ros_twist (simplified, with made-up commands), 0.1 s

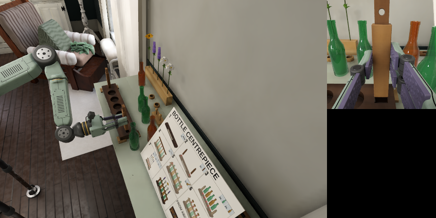R 774 -256 132, 99 -12 0, -12 -99 0, 25. Base. Camera 594 -833 781, 42 58 -70, 85 -53 6

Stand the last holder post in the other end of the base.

twist: {linear: {x: 0.011, y: -0.003, z: -0.040}, angular: {x: 0.00, y: 0.00, z: 0.00}}
gripper: {position: 0.015}
cmd_vel: {linear: {x: 0.000, y: 0.000}, angular: {z: 0.00}}
